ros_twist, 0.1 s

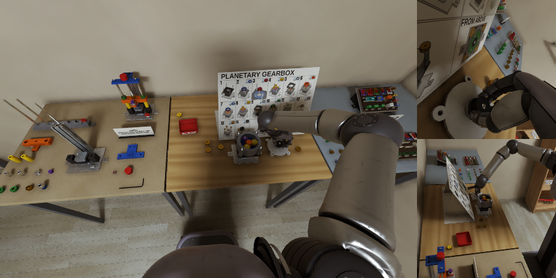R 496 -350 38, -6 -5 -100, 1 -100 5, 19, tips 13 23 104, 18 55 105, 4 56 106, -10 49 102. Base. Camera 122 -7 670, 55 -4 -83, -7 -100 0

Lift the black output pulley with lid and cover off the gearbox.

twist: {linear: {x: 0.000, y: 0.000, z: 0.000}, angular: {x: 0.00, y: 0.00, z: 0.00}}
gripper: {position: 0.005}
thumb: {thumb_x: 0.000, thumb_y: 0.000, thumb_z: 0.000}
index: {index_x: 0.000, index_y: 0.000, index_z: 0.000}
middle: {middle_x: 0.000, middle_y: 0.000, middle_z: 0.000}
ring: {ring_x: 0.000, ring_y: 0.000, ring_z: 0.000}
cmd_vel: {linear: {x: 0.000, y: 0.000}, angular: {z: 0.00}}
